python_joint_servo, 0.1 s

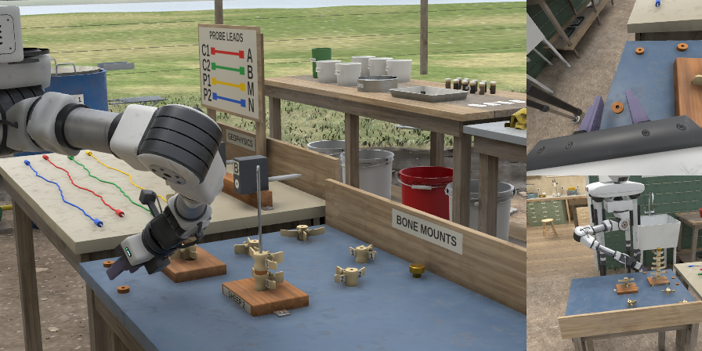R joints 74 92 -128 136 126 -34 95, 455 115 45, -25 77 -59, 95 30 0, 40. Torso joints 664. Base. Camera -126 -1349 546, 51 83 -21, 85 -53 -3
arm.servo_j([1.288, 1.600, -2.236, 2.379, 2.195, -0.601, 1.659])
arm.gripper.move(0.040)
torso.move(0.664)
base.move(0.000, 0.000, 0.000)

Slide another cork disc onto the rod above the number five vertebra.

arm.servo_j([1.277, 1.568, -2.273, 2.347, 2.170, -0.592, 1.643])
